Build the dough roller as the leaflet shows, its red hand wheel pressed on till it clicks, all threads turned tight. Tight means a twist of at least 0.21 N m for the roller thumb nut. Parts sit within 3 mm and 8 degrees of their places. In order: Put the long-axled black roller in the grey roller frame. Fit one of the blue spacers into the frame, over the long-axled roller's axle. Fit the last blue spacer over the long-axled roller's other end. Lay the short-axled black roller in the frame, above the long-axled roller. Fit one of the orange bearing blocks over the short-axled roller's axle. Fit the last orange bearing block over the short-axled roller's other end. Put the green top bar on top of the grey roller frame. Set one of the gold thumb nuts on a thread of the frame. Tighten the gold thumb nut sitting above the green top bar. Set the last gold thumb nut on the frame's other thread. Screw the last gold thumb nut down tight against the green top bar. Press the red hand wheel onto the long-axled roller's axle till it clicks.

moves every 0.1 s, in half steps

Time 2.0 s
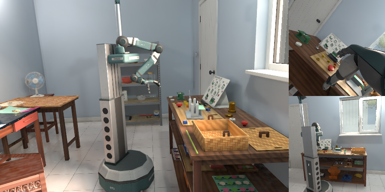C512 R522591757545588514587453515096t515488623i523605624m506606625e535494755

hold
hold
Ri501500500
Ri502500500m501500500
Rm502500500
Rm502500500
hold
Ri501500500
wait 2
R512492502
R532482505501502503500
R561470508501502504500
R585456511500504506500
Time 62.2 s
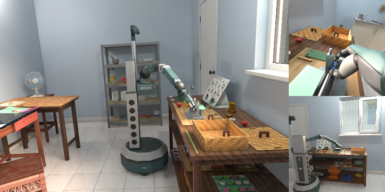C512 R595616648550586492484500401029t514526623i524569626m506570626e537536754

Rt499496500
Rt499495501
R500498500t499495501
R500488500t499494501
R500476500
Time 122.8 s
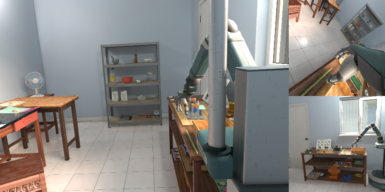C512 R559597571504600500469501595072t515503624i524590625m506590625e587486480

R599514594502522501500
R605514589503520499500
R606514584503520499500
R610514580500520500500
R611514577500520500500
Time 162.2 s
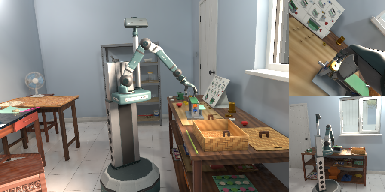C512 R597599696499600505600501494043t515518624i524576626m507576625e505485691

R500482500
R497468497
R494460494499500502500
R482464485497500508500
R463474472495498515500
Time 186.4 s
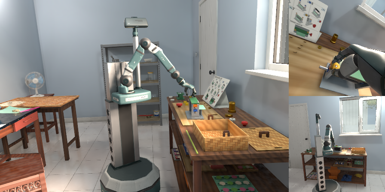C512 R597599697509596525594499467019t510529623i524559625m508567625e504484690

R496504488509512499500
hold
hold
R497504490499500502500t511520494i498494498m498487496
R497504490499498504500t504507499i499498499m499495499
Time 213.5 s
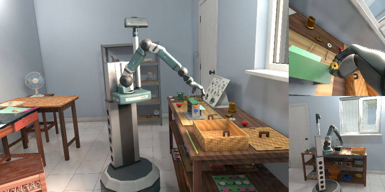C512 R601594645500600500594500467022t516527624i524564625m507564625e506487674

hold
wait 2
R500504500497498501500
R503508499497496501500
R503510499497496501500
R502512501
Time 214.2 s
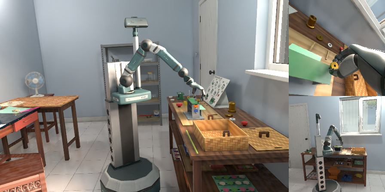C512 R601596645499600498595500469022t516527624i524564625m507564625e507488674

R499514502
R500514500
R501512498
R500508500
hold
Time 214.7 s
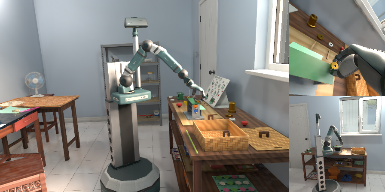C512 R601598645499600498595500469022t516526624i524564625m507564625e509489673

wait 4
Rt500505499i500499500m500498499
Rt500501500i500499500m500499500
Rt500498500i500502500m500502500
Rt500496500i500504500m500504500
Rt500491500i500511500m500511500
hold
Rt499496500
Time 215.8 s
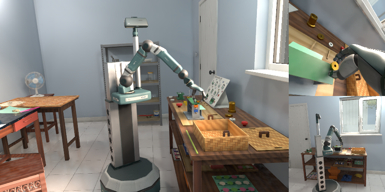C512 R601599645499600498595500469040t516518625i524573625m507573625e509489673

hold
hold
Rt500501500
R498494499
R498486499
R498476499
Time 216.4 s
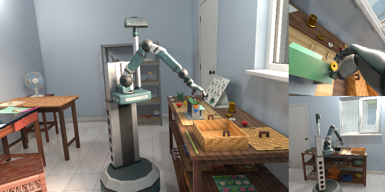C512 R601597645499600498595500469042t515518624i524575625m507575625e508489674

R501470498
R492470497501502503500
R479476493504504508500
R466482488505506510500
R455488484506508513500
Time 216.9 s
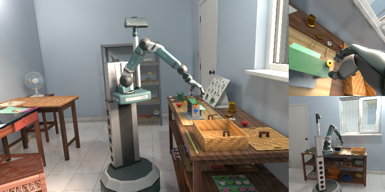C512 R596590643494600501594506466042t515518624i524575625m507575625e504486674

R452492485508510513500
R462496489507508511500
R475498491504504508500
hold
hold
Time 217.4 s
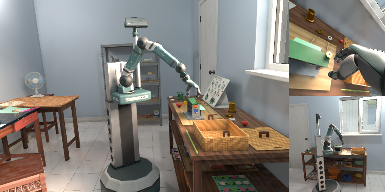C512 R588590641487599505591514462042t515518624i524575625m507575625e500484674

hold
Rt504502500i500504500m500501501
Rt529517498i501520499m500511502
Rt549538485i502541492m499534503
Rt547557468i503556478m498563487
Rt520564456i502545475m498561477
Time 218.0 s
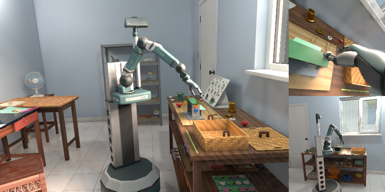C512 R588590641487599505591514462048t570562604i526626613m506625623e500484674

Rt489553462i500523484m498535481
Rt484532476i500508492
Rt489512491i500501499m499500500
Rt498497504i501493506m500479513
Rt495488514i502486512m500423512
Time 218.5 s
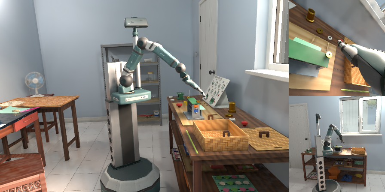C512 R588590641487599505591514462018t556601577i527636605m504633618e500484674

Rt487481518i502474518m501398473
Rt479480516m501423441
Rt482487507
Rt488493502i500493503
Rt495498500m500501493
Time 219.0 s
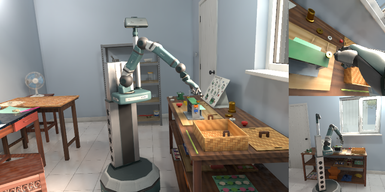C512 R588590641487599505591514462000t533580594i529611621m505540566e500484674

Rt499498501i500498501
R500506500t500498500m500500499
R500518500
R499528502
R499534502
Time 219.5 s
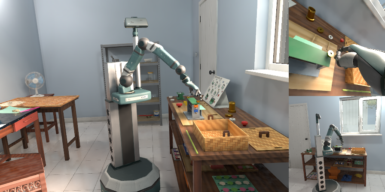C512 R588594641487599505591514462000t532578594i529610621m505540564e501485673

R490528505
R473520512
R462508517
R466502520
R477502524500496500500
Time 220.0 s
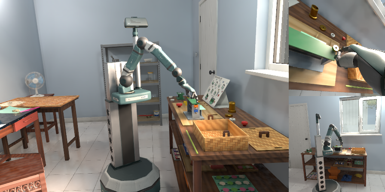C512 R581598645488599505591514462000t532578594i527611621m505540564e499483674

R490500528500494500500
R501500532499494502500i503498500
R514500532499492502500i503499500
R527500526500492500500i504502499
R533500514i504503499
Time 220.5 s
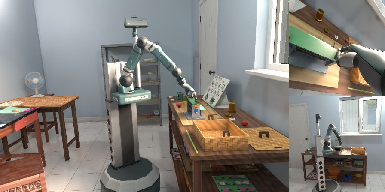C512 R583598651487599505593514467000t532578594i528603623m505540564e499483676

R535500502
R536500489i502506498
R527500478500502500500i501507498
R515500469500504500500i500507497
R501500466500506500500i500506498
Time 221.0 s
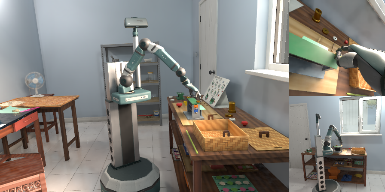C512 R590598647487599505593514466000t532578594i532611620m505540564e504486675

R487498470500508500500i499503499
R476498479500506500500i498502500
R468500489500504500500i497500500
R468500500i497499501
R470500513i498498501
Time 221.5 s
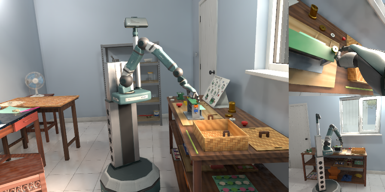C512 R583598644487599505591514462000t532578594i528617619m505540564e501484674

R478500522500498500500i499495502
R486500529500494500500i500493503
R500500532500492500500i501493503
R514502532500492500500i504494502
R529502527500492500500i505497501
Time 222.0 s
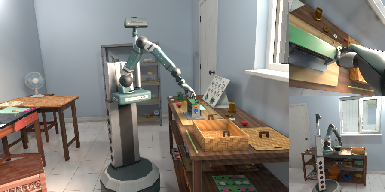C512 R582598650487599505593513465000t532578594i525605623m505540564e499483676

R536500517
R537500504i504502499
R535500491i504508497
R527500478500502500500i502509497
R515500469500504500500i501509497
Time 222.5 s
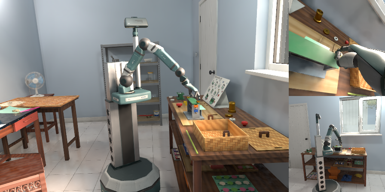C512 R589598649487599505593514467000t532578594i533607622m505540564e503485675

R501500466500506500500i498507498
R488498468500508500500i496505499
R476498477
R469500487500506500500
R466500499i498499501
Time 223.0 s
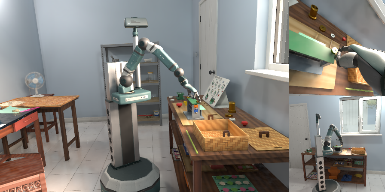C512 R585598643487599506591514462000t532578594i529617619m505540564e502485674

R469500510500500500500i498497501
R476500521i499495502
R488502530500494500500i501494502
R501500532500492500500i501493502
R514502532499492502500i504493502
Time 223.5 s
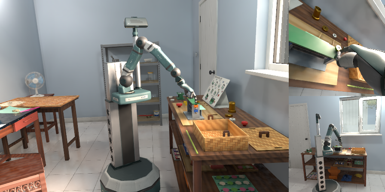C512 R580598648487599505592514464000t532578594i524608622m505540564e498482676

R527502526499492502500i506496501
R535500516500494500500i504498500
R537500504500496500500i504501499
R537500492i503504499
R528500480500502500500i501507499
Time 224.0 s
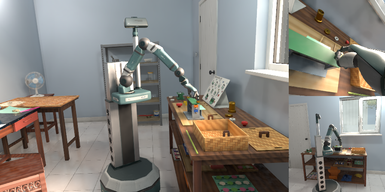C512 R588598650487599504594514468000t532578594i531601623m505540564e503485676

R517500470500506500500i501508498
R501500466500506500500i500508498
R487498466500508500500i498507498
R475498474i497503499
R467498484501506498500i496501500
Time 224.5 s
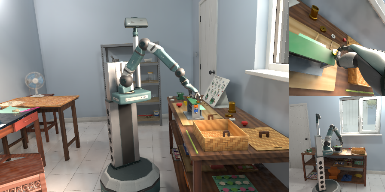C512 R587598644487599505592514463000t532578594i533616618m505540564e503486673

R466500499i495499501
R468500512500500500500i495498502
R476500521
R486500529500494500500i499493503
R500500532500492500500i500490504
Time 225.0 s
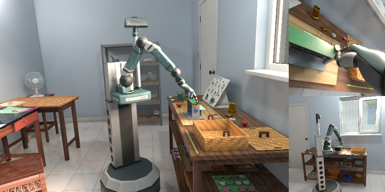C512 R580598647488599505592513463000t532578594i522615620m505540564e498483675

R514500532499492502500i502491504
R529500527499492502500i504494502
R536502519500492500500
R537502504500496500500i504504499
R537500492i505507498
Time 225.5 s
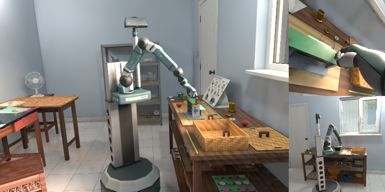C512 R586598651487599505594514468000t532578594i527598625m505540564e501484676

R529500478500502500500i505510497
R517500468500506500500i503512496
R502498465501508498500i501510496
R488498466501508498500i499506498
R477498475500506500500
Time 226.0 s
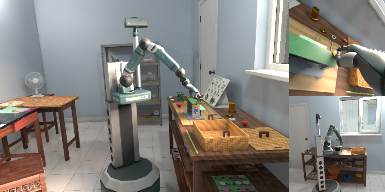C512 R588598645487599505592514464000t532578594i535615619m505540564e504486674

R469498485500504500500i497500500
R471500492500504500500i496499501
R482500498i496498501
Ri496496502
Ri497495502
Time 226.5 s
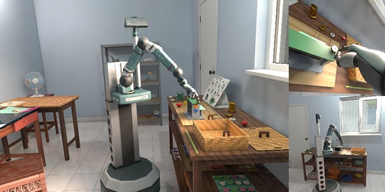C512 R583598643487599506591514462000t532578594i528615619m505540564e501484674

Ri498494503
Ri500496502
Ri501498501
R496500505
R487500512500498500500i501500500
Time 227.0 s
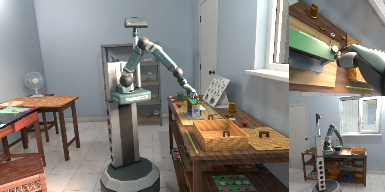C512 R583598644487599506591514462000t532578594i527611621m505540564e501484674

R484498522500496500500
R488498530500494500500i502498500
R501498532500494500500
R516500533500492500500i504499500
R527500526500492500500i504502499
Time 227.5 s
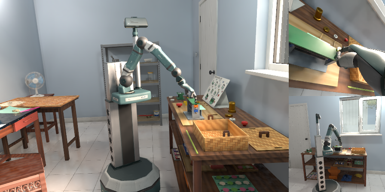C512 R582598650487599505593514466000t532578594i526604623m505540564e499483676

R533500516500494500500i505505499
R537500502i505508498
R536500489
R526500479500502500500i501506498
R512500472501504498500i499504498
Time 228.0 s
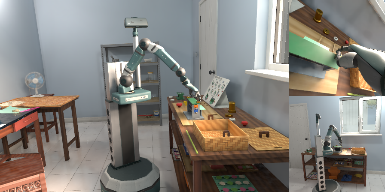C512 R590598648486599505593514467000t532578594i532611621m505540564e504486675

R499500472501506498500i498501499
R488498473500506500500i497499500
R477500479500506500500
R468500489i498498501
R466500501
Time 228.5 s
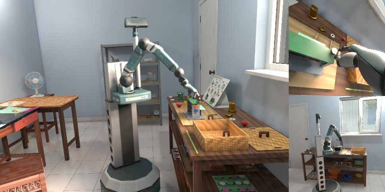C512 R585598643487599505592514462000t532578594i528612620m505540564e502485673

R468500512
R478500522500498500500i500496502
R488500530500494500500i501495502
R501500534500492500500i502495502
R513500534499492502500i503497501
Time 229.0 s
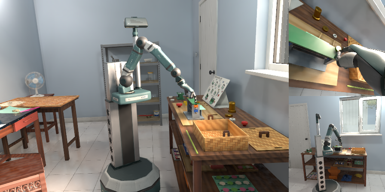C512 R581598649487599505593513465000t532578594i526606623m505540564e498483676

R527500526500492500500i504501500
R535500514500494500500i504502500
R537500502i504506498
R536498489500500500500i503508497
R528500480500502500500i501508497
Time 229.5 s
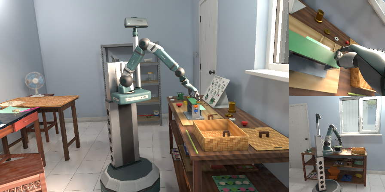C512 R589598650487599504594514468000t532578594i531608622m505540564e503485676

R521500476500504500500
R514498477500504500500i498502499
R511492481i498500500
R508480488i498499500
R504464495
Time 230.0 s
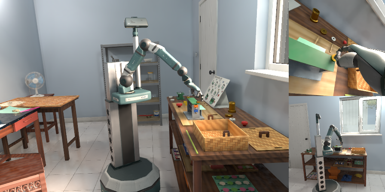C512 R592595645486599505593514466000t532578594i529610621m505540564e505487674

R504460499495494496500
R508472501489484494500
R514488503485476495500
R518496504480470495500
R519500507477468494500
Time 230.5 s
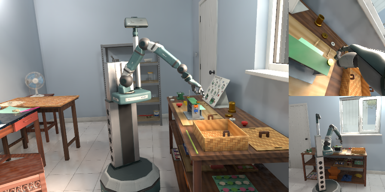C512 R596590645491599490598507483000t532578594i529610621m505540564e503485675

R519502507477468494500
R518502504477468494500
R517502506477470494500
R513502506481476493500
R509502503487484495500
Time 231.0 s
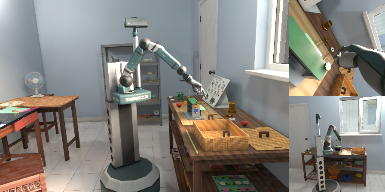C512 R600590646502595470600500508000t532578594i529610621m505540564e504485677

R506500502492490497500
R502500501496496499500
hold
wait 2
Rt500498502
Rt499485515i499499501m500499512
